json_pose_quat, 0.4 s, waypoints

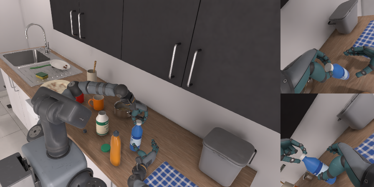R 455 -76 140, 49 87 -2, 87 -49 0, 90, tips 15 -5 124, 21 99 126, 4 99 125, -12 100 122, -28 99 105. L 487 -2 224, -1 0 -100, -93 37 1, 25, tips 15 -25 124, 24 -64 126, 6 -65 126, -10 -43 56, -22 -42 51. Camera -140 -519 872, 66 56 -51, 68 -73 9
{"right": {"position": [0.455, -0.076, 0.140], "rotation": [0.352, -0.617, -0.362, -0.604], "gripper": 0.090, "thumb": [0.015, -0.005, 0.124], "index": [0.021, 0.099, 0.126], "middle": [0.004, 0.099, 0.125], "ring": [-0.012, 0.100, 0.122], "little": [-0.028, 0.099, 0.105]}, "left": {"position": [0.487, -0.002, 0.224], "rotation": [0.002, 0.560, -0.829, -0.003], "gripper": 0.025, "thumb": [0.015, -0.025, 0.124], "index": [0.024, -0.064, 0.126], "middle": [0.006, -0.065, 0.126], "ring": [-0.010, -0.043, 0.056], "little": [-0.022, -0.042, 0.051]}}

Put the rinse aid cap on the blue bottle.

{"right": {"position": [0.455, -0.077, 0.141], "gripper": 0.089, "thumb": [0.015, -0.005, 0.125], "middle": [0.004, 0.100, 0.125], "ring": [-0.013, 0.100, 0.122]}, "left": {"position": [0.488, -0.019, 0.227], "rotation": [0.002, 0.752, -0.659, -0.004], "gripper": 0.010, "thumb": [0.019, -0.057, 0.111], "index": [0.021, -0.044, 0.118], "middle": [0.006, -0.050, 0.120], "ring": [-0.011, -0.043, 0.056]}}
